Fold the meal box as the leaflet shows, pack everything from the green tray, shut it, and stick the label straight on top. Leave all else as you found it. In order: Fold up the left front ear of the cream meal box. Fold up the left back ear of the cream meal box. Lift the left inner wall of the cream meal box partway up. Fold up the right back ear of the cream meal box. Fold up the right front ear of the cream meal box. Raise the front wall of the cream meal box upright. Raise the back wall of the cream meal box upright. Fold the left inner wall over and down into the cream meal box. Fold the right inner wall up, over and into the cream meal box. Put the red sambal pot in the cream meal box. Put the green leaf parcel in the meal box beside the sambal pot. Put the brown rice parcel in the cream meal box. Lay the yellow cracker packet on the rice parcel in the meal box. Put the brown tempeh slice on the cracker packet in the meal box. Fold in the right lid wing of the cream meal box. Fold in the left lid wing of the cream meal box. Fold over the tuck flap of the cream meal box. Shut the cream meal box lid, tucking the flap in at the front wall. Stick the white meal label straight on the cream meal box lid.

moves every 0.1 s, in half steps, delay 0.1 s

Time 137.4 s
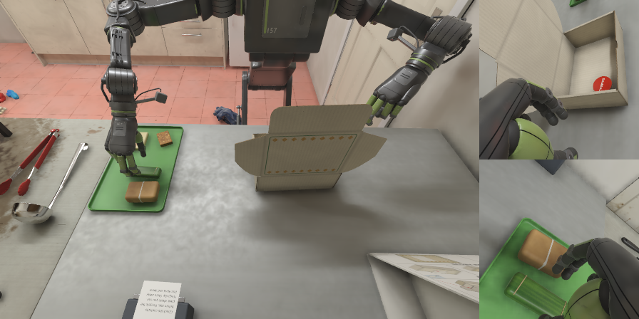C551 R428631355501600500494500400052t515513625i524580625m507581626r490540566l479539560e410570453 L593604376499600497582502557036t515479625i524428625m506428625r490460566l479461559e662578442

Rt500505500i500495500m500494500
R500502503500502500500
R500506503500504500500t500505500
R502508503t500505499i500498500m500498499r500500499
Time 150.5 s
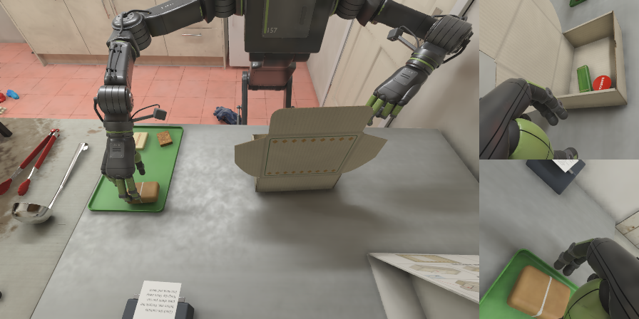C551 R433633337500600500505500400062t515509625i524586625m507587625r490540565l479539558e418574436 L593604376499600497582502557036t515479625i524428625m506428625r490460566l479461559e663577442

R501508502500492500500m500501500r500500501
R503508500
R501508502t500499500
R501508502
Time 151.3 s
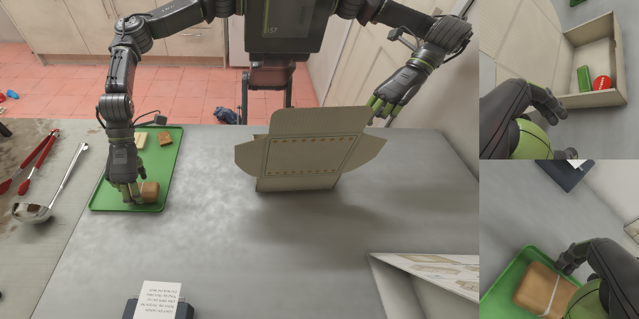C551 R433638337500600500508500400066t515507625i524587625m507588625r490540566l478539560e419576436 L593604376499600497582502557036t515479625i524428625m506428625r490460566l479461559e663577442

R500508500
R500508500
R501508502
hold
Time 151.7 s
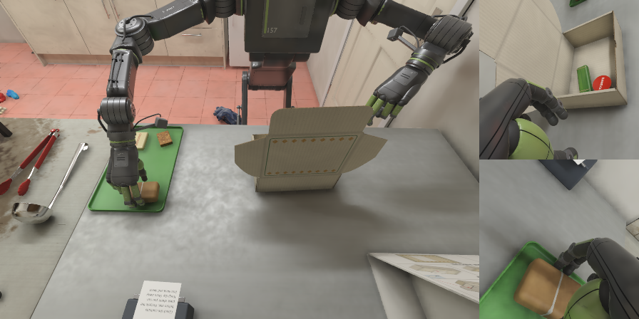C551 R433640337500600500508500400066t515507625i524587625m507588625r490540566l478539560e420577435 L593604376499600497582502557036t515479625i524428625m506428625r490460566l479461559e663577442

hold
hold
Rt500504500i500495500m500495500
hold
Rt500504500i500495500m500495500
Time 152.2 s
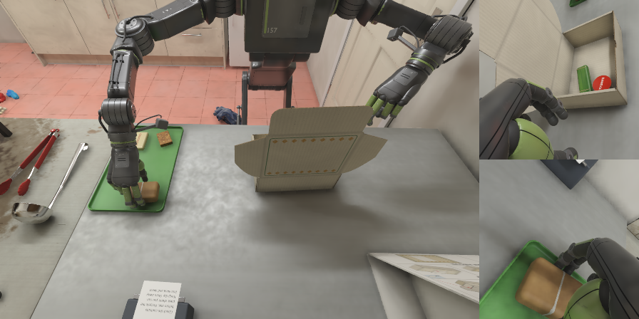C551 R433640337500600500508500400062t515508625i524585625m507585625r490540566l478539560e420577435 L593604376499600497582502557036t515479625i524428625m506428625r490460566l479461559e663577442

Rt500504500i500495500m500495500
Rt500504500i500495500m500495500
Rt500500499i500499500m499500500
Rt500505500i500499500m500499500r500500499l500500499
Rt500510500i500497500m500497500r500500497l501500497
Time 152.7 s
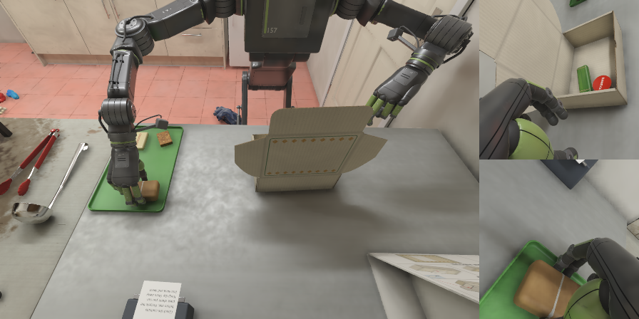C551 R433640337500600500508500400056t515510624i524580625m506581625r490540566l478539560e420577435 L593604376499600497582502557036t515479625i524428625m506428625r490460566l479461559e663577442

hold
Ri499495499m500495499r500500497l501501497
Rt501509499m500494499r500500497l501500498
Rr500500497l500500498
Ri500495500r500500497l500500498
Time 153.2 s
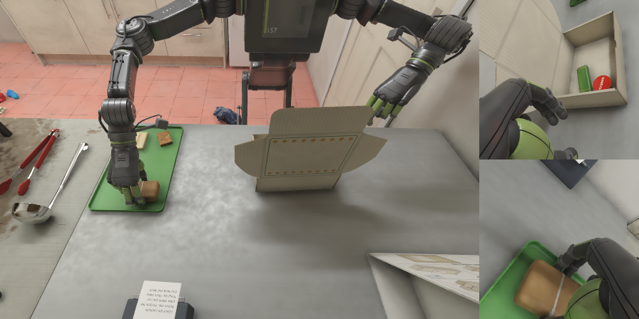C551 R433640337500600500508500400054t515512625i523580625m506581625r490540562l479540556e420577435 L593604376499600497582502557036t515479625i524428625m506428625r490460566l479461559e663577442

R502482503
R502452503r500501497l500501498
R512422509
R532406518
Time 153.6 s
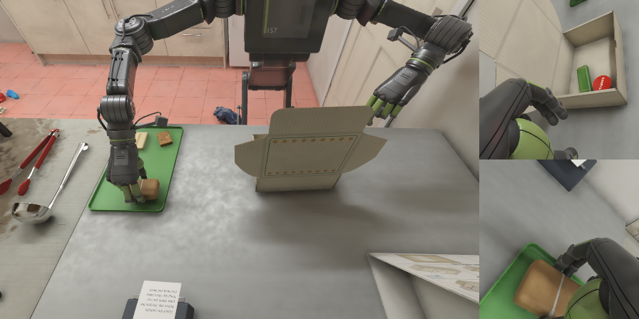C551 R433636337500600500508500400054t515511624i524580625m507581625r491540559l479540554e419576436 L593604376499600498582502557036t515479625i524428625m506428625r490460566l479461559e663577442

R555408529503500500500r499501498l500501498
R574416537504500499500
R592436545504500499500e495474504
R603466552506500501500r500502499e500484497
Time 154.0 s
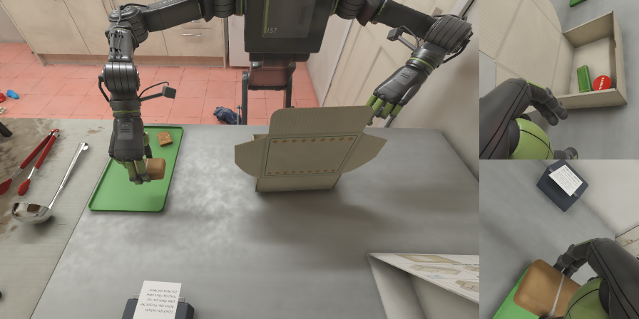C551 R446616344500600501508501400054t515511624i524580625m507581625r490542556l478542551e416568439 L593604376499600497582502557036t515479625i524428625m506428625r490460566l479461559e663577442

R611490556506500501500e504492492
R612502558506500501500
R613504555504500499500
R615502548504500499500
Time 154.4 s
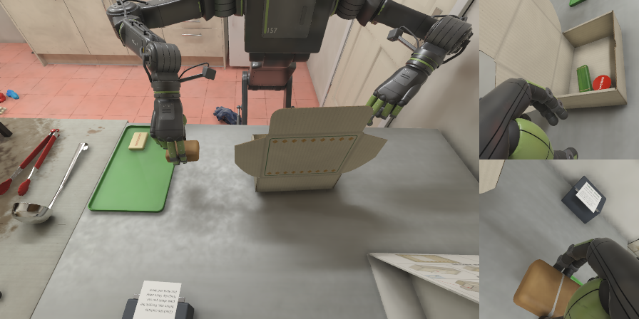C551 R469614356499600505508505400054t515511624i524580625m507581625r490543556l478542551e418568436 L593604376499600498582502557036t515479625i524428625m506428625r490460566l479461559e663577442

R617502541
R621500536502500499500e551504438
R617500528e559500435
R615500522e567502433
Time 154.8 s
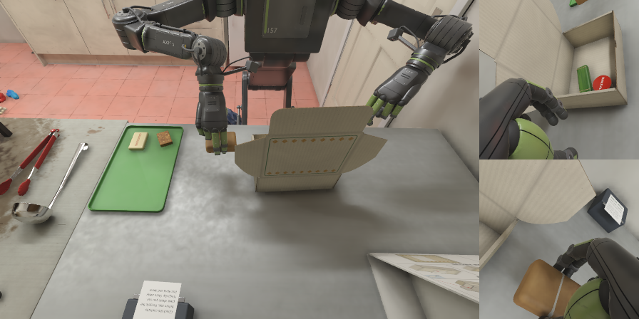C551 R491615363499600506507506400054t515511624i524580625m507581625r490543556l478542551e424569427 L593604376499600497582502557036t515479625i524428625m506428625r490460566l479461559e663577442

R605504518e569506439
R599508515
R594512511
R590512509499500498500
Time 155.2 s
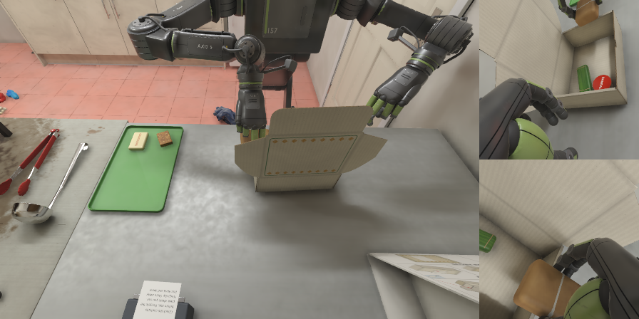C551 R515616367499600506507506400054t515511624i524580625m507581625r490543556l478542551e439570414 L593604376499600498582502557036t515479625i524428625m506428625r490460566l479461559e663577442

R573510507
R538504506
hold
R494498502
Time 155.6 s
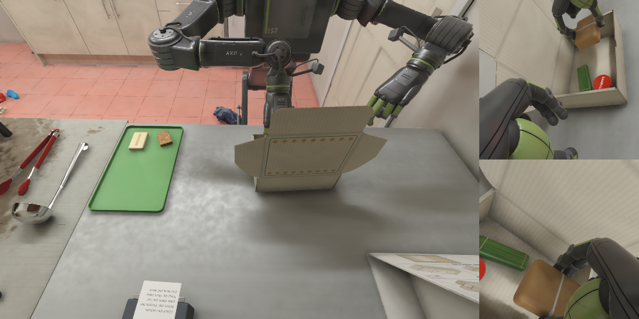C551 R530619369500600506507506400054t516511624i524580625m507581625r490543556l478542551e452572407 L593604376499600497582502557036t515479625i524428625m506428625r490460566l479461559e663577442

hold
hold
R498496501498500501500
hold
